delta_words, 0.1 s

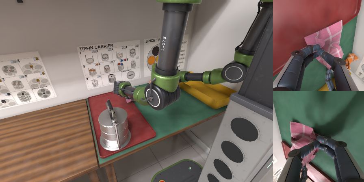R 121 537 901, -43 89 17, 73 45 -51, 0, tips 0 -4 141, 12 4 144, -12 3 144. L -66 521 821, 17 88 44, 12 -46 88, 0, tips 0 4 146, 12 -4 146, -12 -4 148. Base. Camera 570, -2 50 87, 100 4 0

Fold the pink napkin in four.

R right 1 down 4 near 3t500511494i500489495m500490496 L down 2 near 1 tipaway 0t500477486i500516492m500520490
